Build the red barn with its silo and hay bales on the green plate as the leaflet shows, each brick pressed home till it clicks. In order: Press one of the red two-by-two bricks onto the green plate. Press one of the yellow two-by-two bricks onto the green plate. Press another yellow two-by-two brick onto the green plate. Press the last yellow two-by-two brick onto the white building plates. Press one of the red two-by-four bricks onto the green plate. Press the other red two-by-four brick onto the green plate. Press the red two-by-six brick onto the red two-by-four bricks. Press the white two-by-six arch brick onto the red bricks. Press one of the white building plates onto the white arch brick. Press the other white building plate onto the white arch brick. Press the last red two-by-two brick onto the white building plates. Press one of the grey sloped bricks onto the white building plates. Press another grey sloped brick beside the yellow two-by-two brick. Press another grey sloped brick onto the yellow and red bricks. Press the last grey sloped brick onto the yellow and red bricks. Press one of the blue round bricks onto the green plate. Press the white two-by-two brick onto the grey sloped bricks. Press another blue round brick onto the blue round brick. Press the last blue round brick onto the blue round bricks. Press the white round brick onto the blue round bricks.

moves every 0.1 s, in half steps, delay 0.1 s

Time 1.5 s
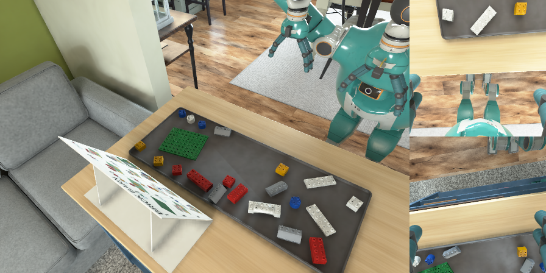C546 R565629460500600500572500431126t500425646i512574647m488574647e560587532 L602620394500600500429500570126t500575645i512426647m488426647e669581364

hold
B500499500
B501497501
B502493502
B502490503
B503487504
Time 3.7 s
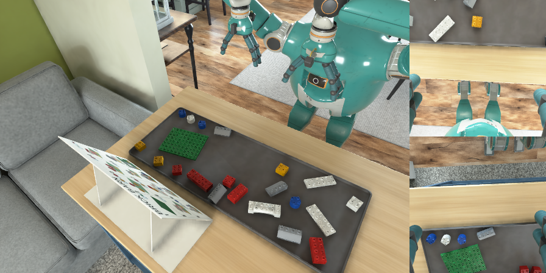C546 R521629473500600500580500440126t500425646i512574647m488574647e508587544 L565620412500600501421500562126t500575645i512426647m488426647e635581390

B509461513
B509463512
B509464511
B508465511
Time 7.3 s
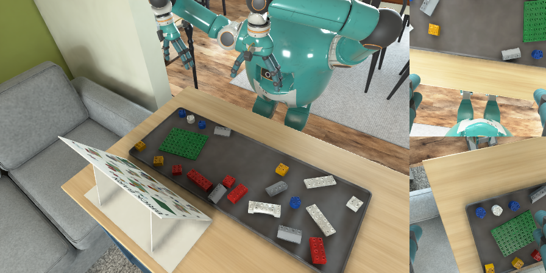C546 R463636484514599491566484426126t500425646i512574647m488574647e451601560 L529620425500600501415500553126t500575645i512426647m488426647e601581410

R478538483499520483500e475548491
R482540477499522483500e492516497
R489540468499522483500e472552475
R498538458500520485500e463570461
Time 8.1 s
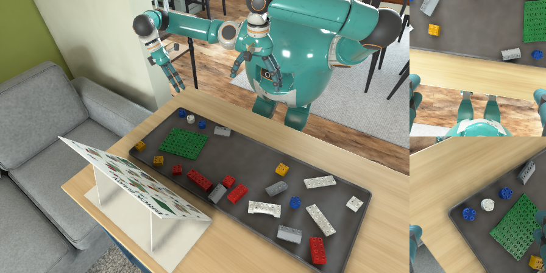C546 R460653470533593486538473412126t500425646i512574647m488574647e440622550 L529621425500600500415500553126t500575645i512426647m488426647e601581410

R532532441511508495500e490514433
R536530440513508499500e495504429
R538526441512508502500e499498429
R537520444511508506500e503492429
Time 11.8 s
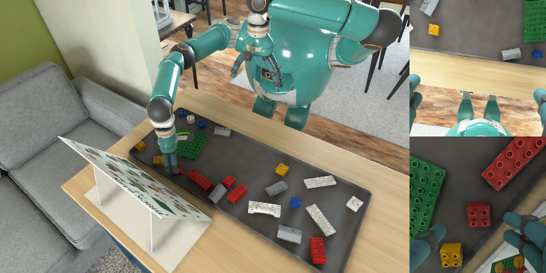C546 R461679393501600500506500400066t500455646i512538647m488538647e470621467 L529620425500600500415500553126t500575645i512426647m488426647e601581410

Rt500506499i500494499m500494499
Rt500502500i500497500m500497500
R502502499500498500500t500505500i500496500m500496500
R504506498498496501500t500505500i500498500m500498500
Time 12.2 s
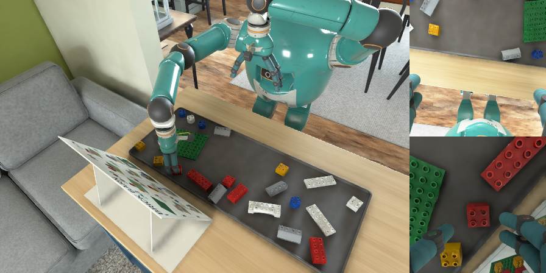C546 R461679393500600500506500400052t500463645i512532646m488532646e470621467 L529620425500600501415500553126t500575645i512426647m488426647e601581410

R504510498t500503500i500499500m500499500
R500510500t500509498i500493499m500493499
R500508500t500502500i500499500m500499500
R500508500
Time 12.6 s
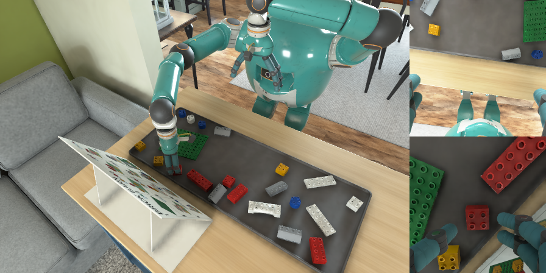C546 R462681392500600499508499400045t500468645i512530646m488530646e470622468 L529620425500600501415500553126t500575645i512426647m488426647e601581410

R500510500
R500516500i500502500m500502500
R499520498t500499500
R499522498
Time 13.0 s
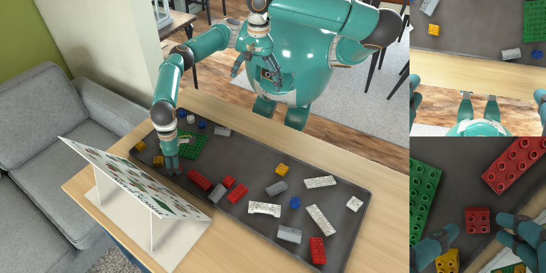C546 R462683392500600499508499400043t500469646i512529646m488529646e469623468 L529620425500600501415500553126t500575645i512426647m488426647e601581410

R500516500
hold
hold
R498502501502500499500t500503500i500498500m500498500
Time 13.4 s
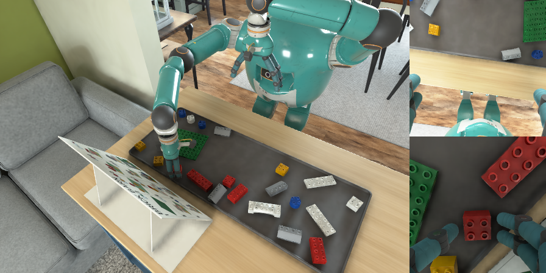C546 R462687392500600499508499400044t500469645i512530646m488530646e469625467 L529620425500600501415500553126t500575645i512426647m488426647e601581410

R498504501t500505500i500495500m500495500
Rt500505500
R500502500t500505500i500495500m500495500
Rt500505500i500495500m500495500
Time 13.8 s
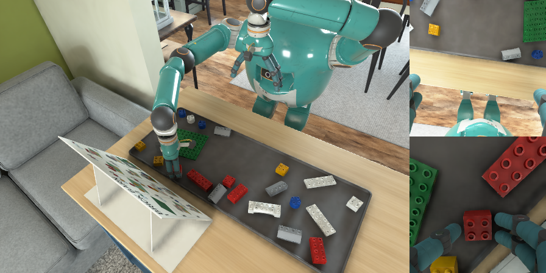C546 R462687393500600500508500400037t500473645i512527646m488527646e470626467 L529620425500600501415500553126t500575645i512426647m488426647e601581410

Rt500505500i500495500m500495500
Rt500505500i500495500m500495500
Rt500501500i500499500m500499500
Rt500513495i500491497m500491497
Rt500525489i500481493m500481493
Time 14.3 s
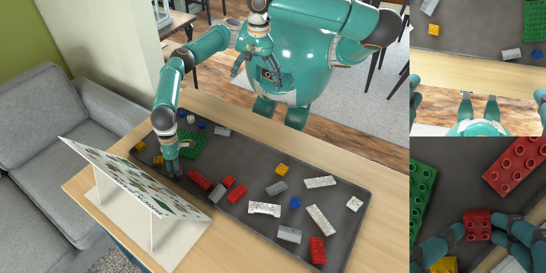C546 R462687393500600500508500400029t500477646i512523647m488523647e470626467 L529620425500600501415500553126t500575645i512426647m488426647e601581410

Rt500533482i500474489m500475489
R500492500t500531484
R501480502t500531484i500474489m500474489
R502460504
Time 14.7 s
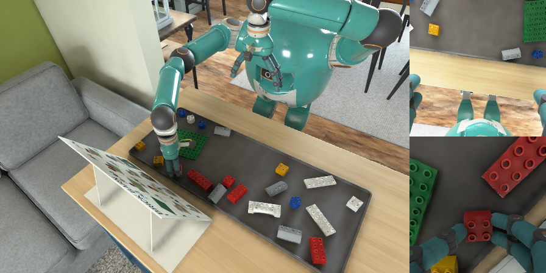C546 R462686392500600500508500400025t500480644i512522646m488522646e470625467 L529620425500600501415500553126t500575645i512426647m488426647e601581410

R504450509500504500500e495466509
R510464530500518500500
R516484556500534500500
R521498578502548499500
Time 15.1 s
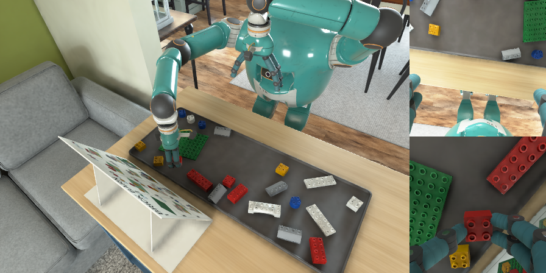C546 R464678397500600500499500400025t500480644i512522646m488522646e467619471 L530620425500600501415500553126t500575645i512426647m488426647e601581410

R527496588501554497500e438468581
R526504578501544497500
R518512555501532497500
R511512526501518497500
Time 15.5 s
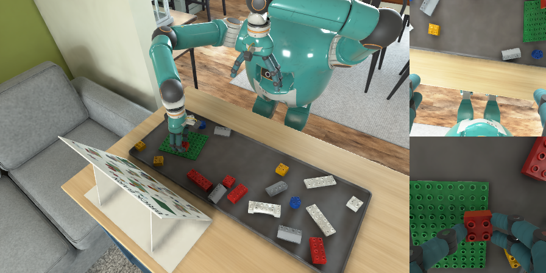C546 R468678414500600500466500406025t500480644i512522646m488522646e454613486 L529620425500600501415500553126t500575645i512426647m488426647e601581410

hold
R501500502
hold
R500500500
R510498494
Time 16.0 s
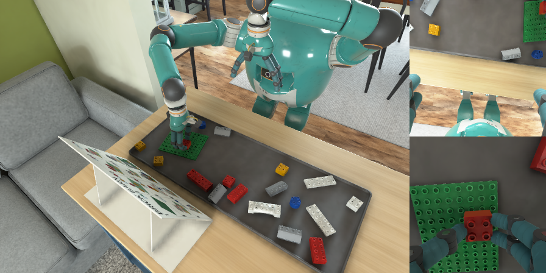C546 R469679416501600500461501408025t500480644i512522646m488522646e452613489 L529620425500600501415500553126t500575645i512426647m488426647e601581410

R526496489498498501500
R547496483497498503500
R566500475495498504500
R562510477
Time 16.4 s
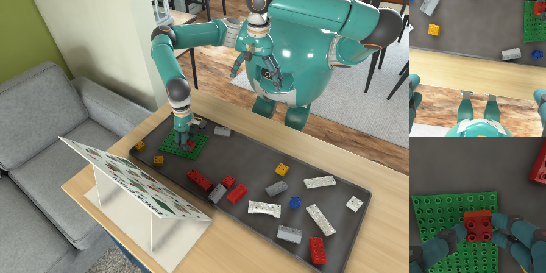C546 R474679414500600499462499408025t500480644i512522646m488522646e454613487 L529620425500600500415500553126t500575645i512426647m488426647e601581410

R543520484e517504478
R520518492497500499500e509498490
R507506497e502496499
hold
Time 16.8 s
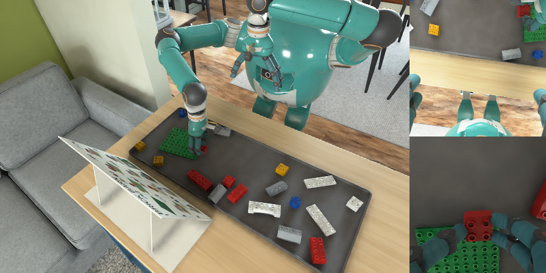C546 R484682410499600497462497407025t500480644i512522646m488522646e457613482 L529621425500600501415500553126t500575645i512426647m488426647e601581410

hold
R487486505
R470474512
R448480521
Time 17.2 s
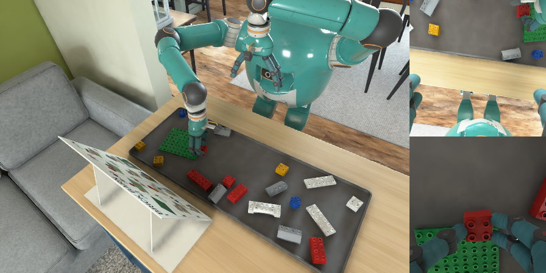C546 R484681411499600497462497407025t500480644i512522646m488522646e457613483 L529620425500600501415500553126t500575645i512426647m488426647e601581410

R435496527
R443516524
R463526515
R483518507t500530485i500473489
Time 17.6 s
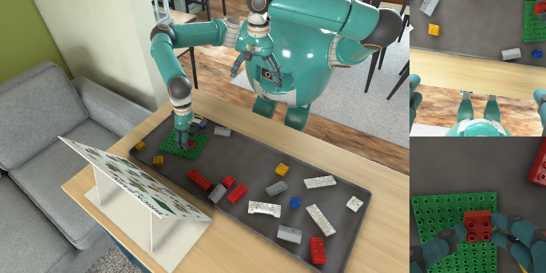C546 R472679416499600497462497407025t500480644i512522646m488522646e452613490 L529620425500600501415500553126t500575645i512426647m488426647e601581410

R494506502
hold
hold
R513486495
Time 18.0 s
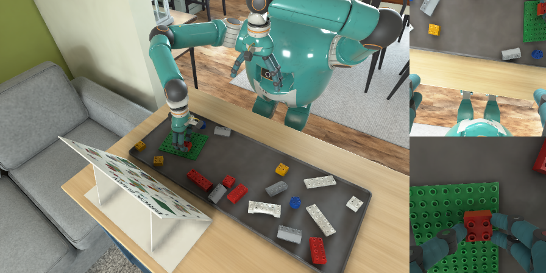C546 R470682416499600497463497407025t500480644i512522646m488522646e451614491 L529620425500600501415500553126t500575645i512426647m488426647e601581410

R530474488
R552480479
R565496473e530490462
R556512477
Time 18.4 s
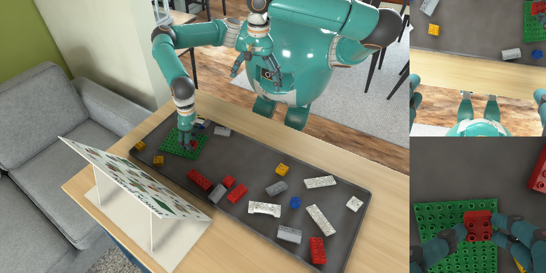C546 R479678413499600497462497407025t500480644i512522646m488522646e455612485 L529620425500600500415500553126t500575645i512426647m488426647e601581410

R537522485
R517520493
R506508498
hold
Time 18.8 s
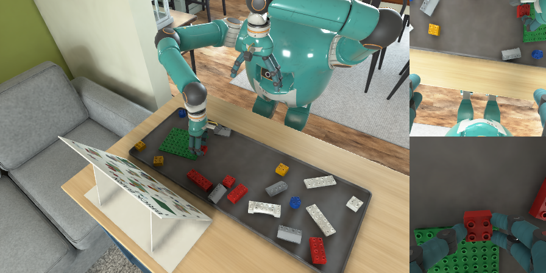C546 R484682411499600497462497407025t500480644i512522646m488522646e457613482 L529620425500600501415500553126t500575645i512426647m488426647e601581410

hold
R500492500
R497484499
R489480494
R474484485
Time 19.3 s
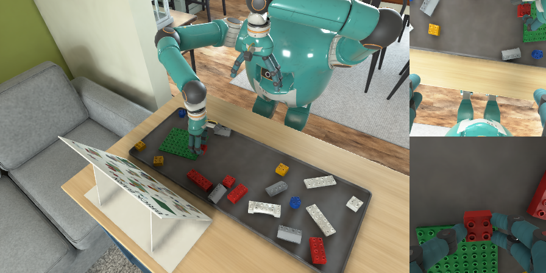C546 R484680410499600497462497407025t500480644i512522646m488522646e457613482 L529620425500600501415500553126t500575645i512426647m488426647e601581410

R451492470
R431498457
R422502452
R425504453
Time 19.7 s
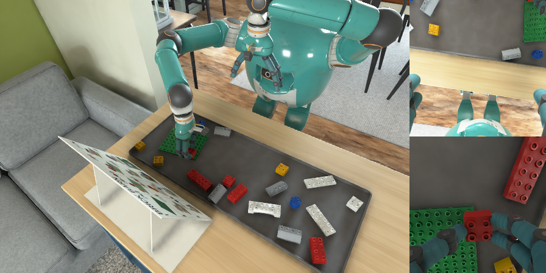C546 R472678403500600497462497407025t500480644i512522646m488522646e459615480 L529620425500600500415500553126t500575645i512426647m488426647e601581410

R443514465
R466522479
R483530490e507510491
R494536496
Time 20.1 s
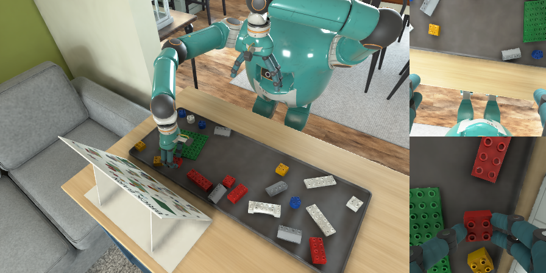C546 R462682396500600497462497407025t500480644i512522646m488522646e463620474 L529620425500600500415500553126t500575645i512426647m488426647e601581410

R499530498
R500524500
R500510500
hold
